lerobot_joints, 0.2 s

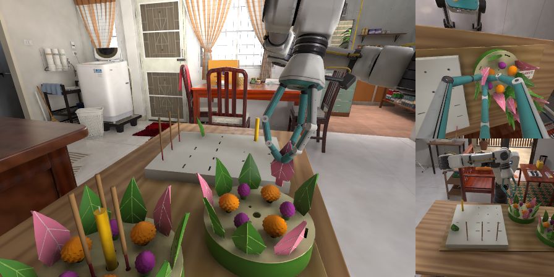R joints 113 36 -80 122 -82 83 -153, 432 26 916, 14 27 -95, 47 83 30, 3, tips 0 -12 199, 5 4 197, -4 3 197. Torso joints 188. Camera 490 442 1105, 22 -91 -35, -97 -23 0
{"j1.pos": 113.1, "j2.pos": 35.7, "j3.pos": -80.1, "j4.pos": 121.7, "j5.pos": -81.8, "j6.pos": 83.2, "j7.pos": -152.9, "grip.pos": 1, "thumb_x.pos": 0.0, "thumb_y.pos": -11.6, "thumb_z.pos": 198.6, "index_x.pos": 4.8, "index_y.pos": 4.1, "index_z.pos": 197.2, "middle_x.pos": -4.1, "middle_y.pos": 3.1, "middle_z.pos": 197.1, "t1.pos": 187.8}

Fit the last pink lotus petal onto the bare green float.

{"j1.pos": 111.8, "j2.pos": 36.0, "j3.pos": -80.7, "j4.pos": 122.6, "j5.pos": -83.5, "j6.pos": 82.3, "j7.pos": -153.9, "grip.pos": 21, "thumb_x.pos": 0.0, "thumb_y.pos": 22.4, "thumb_z.pos": 183.5, "index_x.pos": -13.3, "index_y.pos": -24.9, "index_z.pos": 183.1, "middle_x.pos": 13.9, "middle_y.pos": -19.9, "middle_z.pos": 184.1, "t1.pos": 187.9}
